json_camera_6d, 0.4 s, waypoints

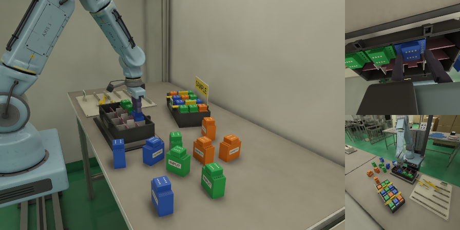R -155 -36 995, 0 93 38, 48 33 -81, 42. Base. Camera 441, 1 -93 -38
{"arm": {"position": [-0.155, -0.036, 0.995], "rotation": [0.877, -0.180, 0.445, 0.480, 0.333, -0.812], "gripper": 0.042}, "base": [0.000, 0.000, 0.000]}

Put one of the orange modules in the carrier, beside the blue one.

{"arm": {"position": [-0.113, -0.047, 0.951], "rotation": [0.877, -0.172, 0.449, 0.480, 0.329, -0.813], "gripper": 0.048}, "base": [0.000, 0.001, 0.000]}
